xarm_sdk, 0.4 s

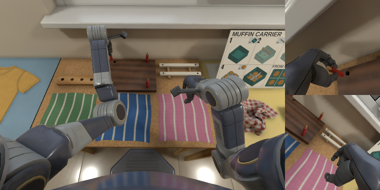R 367 -177 154, 0 0 -100, 100 -1 0, 23, tips 15 20 125, 15 74 125, 6 44 74, -10 40 66, -21 39 60. L 667 184 107, 6 1 -100, -97 -23 -6, 8, tips 15 -36 123, 24 -59 125, 6 -58 124, -10 -43 56, -22 -42 51. Base. Head 0 60. Camera 100 -1 622, 50 0 -87, 0 -100 0
right.set_servo_cartesian([367.2, -177.4, 153.8, -179.8, 0.1, 89.5])
right.set_gripper_position(207)
right.move_thumb(14.9, 20.3, 124.6)
right.move_index(15.1, 73.6, 125.0)
right.move_middle(6.0, 43.8, 74.4)
right.move_ring(-9.9, 39.9, 66.1)
right.move_little(-21.5, 39.3, 59.6)
left.set_servo_cartesian([667.2, 183.6, 106.7, -176.6, 0.0, -76.5])
left.set_gripper_position(67)
left.move_thumb(15.0, -35.9, 123.5)
left.move_index(23.8, -59.0, 125.2)
left.move_middle(5.6, -57.8, 124.4)
left.move_ring(-10.0, -42.7, 56.0)
left.move_little(-21.7, -41.7, 51.1)
base.move(0.0, 0.0, 0.0)
head.move(0.1, 60.1)

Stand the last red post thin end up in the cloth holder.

right.set_servo_cartesian([367.0, -177.2, 153.9, -179.8, 0.1, 89.5])
right.set_gripper_position(209)
right.move_thumb(15.1, 20.4, 124.4)
right.move_index(14.9, 73.6, 125.0)
right.move_middle(5.9, 43.4, 74.3)
right.move_ring(-9.9, 39.9, 66.4)
right.move_little(-21.3, 39.3, 59.7)
left.set_servo_cartesian([673.4, 170.1, 104.7, -176.4, -0.1, -76.4])
left.set_gripper_position(0)
left.move_thumb(15.5, -46.4, 119.8)
left.move_index(22.6, -53.6, 123.2)
left.move_middle(5.6, -53.2, 122.4)
left.move_ring(-10.5, -42.2, 56.5)
left.move_little(-21.1, -40.9, 51.7)
